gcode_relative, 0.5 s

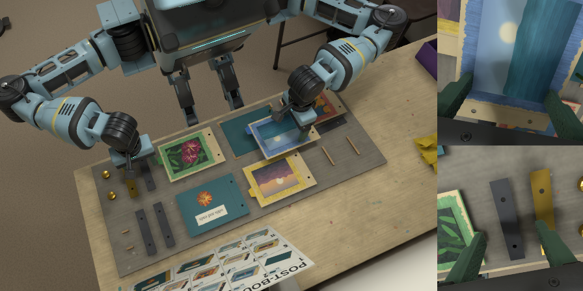R 388 -347 68, 2 0 -100, 1 -100 0, 64. L 451 126 72, 1 1 -100, -100 0 -1, 91. Base. Camera 847 -250 954, -43 14 -89, 39 92 -4

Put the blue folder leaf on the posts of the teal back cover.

T2 G91 G1 X-14.4 Y-18.6 Z-4.3 A0.0 B0.0 C0.0 S80.9
